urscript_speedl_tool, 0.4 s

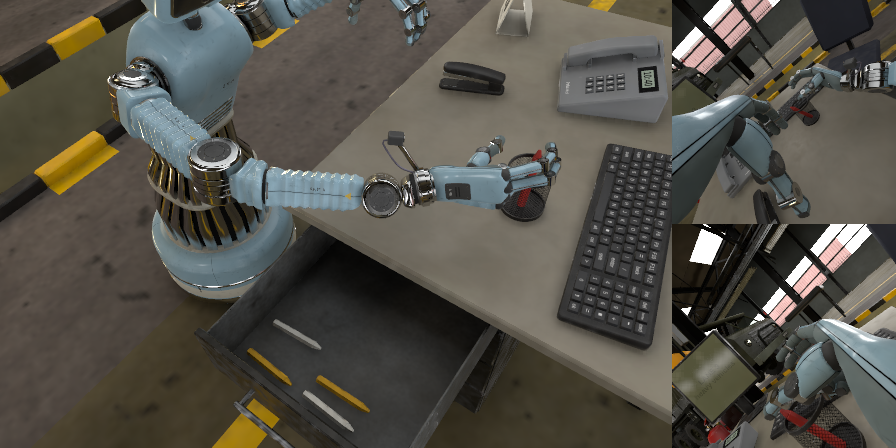R 258 611 645, 63 3 77, 76 -20 -62, 69, tips 16 45 129, 26 131 128, 7 130 128, -9 63 65, -21 61 56. L 42 516 894, 0 100 0, -79 0 61, 108, tips 16 -23 126, 25 -155 127, 6 -155 127, -11 -156 122, -28 -156 103. Camera 943, -6 77 64, 100 8 0

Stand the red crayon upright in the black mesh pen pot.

speedl(in_tool([0.118, -0.043, -0.065, 0.00, 0.00, 0.00]), a=5) # right
rq_move(50) # right
set_thumb([0.000, 0.000, 0.000]) # right
set_index([0.000, 0.003, 0.001]) # right
set_middle([0.000, 0.000, 0.000]) # right
set_ring([0.000, -0.002, 0.010]) # right
set_little([-0.002, 0.000, 0.001]) # right
speedl(in_tool([0.001, 0.000, 0.000, 0.00, 0.00, 0.00]), a=5) # left
rq_move(0) # left
set_thumb([0.000, 0.000, 0.000]) # left
set_index([0.000, 0.000, 0.000]) # left
set_middle([0.000, 0.000, 0.000]) # left
set_ring([0.000, 0.000, 0.000]) # left
set_little([0.000, 0.000, 0.000]) # left
